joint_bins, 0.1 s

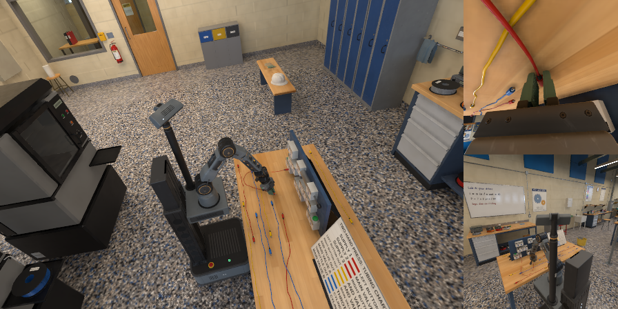R joints -2 33 119 -56 21 101, 501 -39 19, 28 -29 -92, 73 69 0, 12. Torso joints 462. Base. Camera 216 -1064 1327, 4 76 -65, 97 -19 -15

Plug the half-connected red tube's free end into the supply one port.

129 121 126 144 131 105 0 128 128 128 128
